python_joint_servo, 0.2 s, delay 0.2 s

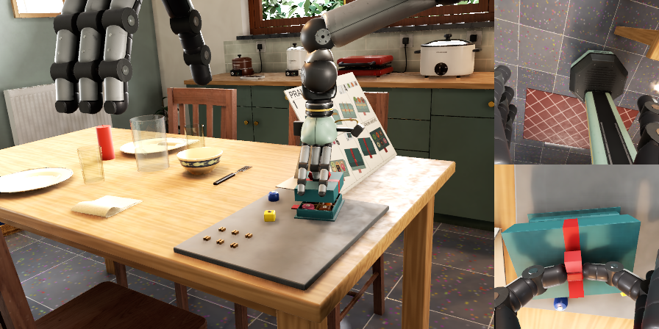R joints 97 63 -116 97 -70 1 27, 499 -417 85, 1 1 -100, -10 99 1, 12, tips 0 -17 128, 23 90 140, 0 12 131, -23 83 143. L joints -26 139 50 123 -73 41 -109, 424 237 388, 0 0 -100, 0 -100 0, 126, tips 0 76 145, 23 -74 147, 0 -74 147, -23 -74 147. Torso joints 721. Base. Camera 172 562 424, 44 -85 -28, -89 -44 -7
right.servo_j([1.697, 1.105, -2.017, 1.685, -1.218, 0.022, 0.469])
right.gripper.move(0.012)
right.move_thumb(0.000, -0.017, 0.128)
right.move_index(0.023, 0.090, 0.140)
right.move_middle(0.000, 0.012, 0.131)
right.move_ring(-0.023, 0.083, 0.143)
left.servo_j([-0.447, 2.420, 0.865, 2.139, -1.273, 0.724, -1.908])
left.gripper.move(0.126)
left.move_thumb(0.000, 0.076, 0.145)
left.move_index(0.023, -0.074, 0.147)
left.move_middle(0.000, -0.074, 0.147)
left.move_ring(-0.023, -0.074, 0.147)
torso.move(0.721)
base.move(0.000, 0.000, 0.000)

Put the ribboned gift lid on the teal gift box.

right.servo_j([1.671, 1.125, -2.014, 1.696, -1.169, 0.006, 0.460])
right.gripper.move(0.000)
right.move_thumb(0.000, -0.015, 0.127)
right.move_index(0.023, 0.091, 0.138)
right.move_middle(0.000, 0.007, 0.128)
right.move_ring(-0.023, 0.084, 0.142)
left.servo_j([-0.448, 2.421, 0.864, 2.138, -1.273, 0.724, -1.909])
